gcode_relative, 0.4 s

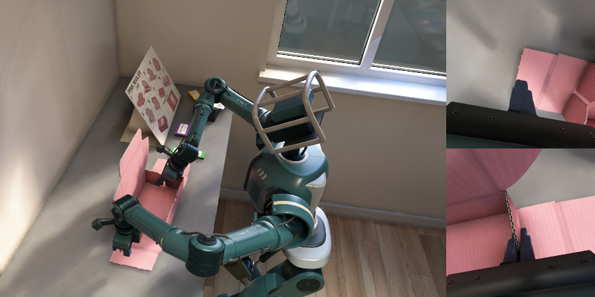R 490 -111 868, 54 -4 -84, -8 -100 -1, 3. L 514 263 917, 3 0 -100, -8 -100 0, 0. Base. Camera 245 1042 2031, 1 -77 -64, -99 -8 9

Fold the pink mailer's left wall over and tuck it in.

T1 G91 G1 X0.0 Y0.0 Z0.0 A0.0 B0.0 C0.0 S0.0
T2 G91 G1 X3.7 Y20.7 Z-10.2 A-0.1 B1.1 C0.0 S0.0
